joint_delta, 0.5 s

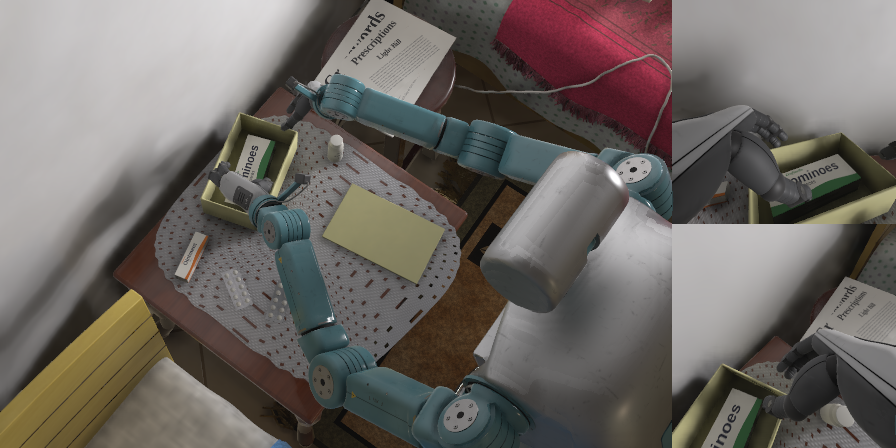R joints 80 3 -28 53 8 -76 108, 821 -145 109, 36 50 -79, 30 -86 -42, 38, tips 15 20 124, 21 73 125, 4 73 125. L joints 71 4 -42 65 6 -44 76, 809 14 117, 32 -55 -77, -93 -35 -14, 69, tips 15 -5 124, 21 -89 125, 4 -89 125. Torso joints 8. Camera 268 572 1766, 19 -33 -93, -80 -59 4

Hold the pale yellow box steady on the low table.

R542473506400503529500501t500499500i500501500m500500500 L562437470332491560510501t500500500i500501500m500500500
